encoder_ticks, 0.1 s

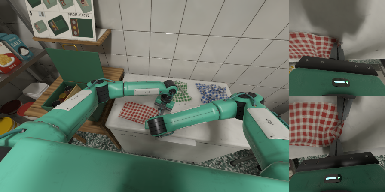R joints 69 19 -109 123 -144 89 112, 403 -13 23, 40 1 -91, 1 -100 0, 2. L joints 64 7 -88 81 -100 96 54, 488 -44 17, -30 12 -95, -36 -93 0, 2. Torso joints 719. Base. Head 9 52. Camera 130 11 653, 61 9 -79, 15 -99 0
2828,2262,809,3449,409,3066,3320,2,2781,2132,1046,2973,909,3141,2658,2,719,0,0,2048,2146,2635

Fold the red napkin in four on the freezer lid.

2828,2261,809,3449,410,3067,3320,3,2787,2135,1051,2979,916,3148,2666,3,719,0,0,2048,2146,2635
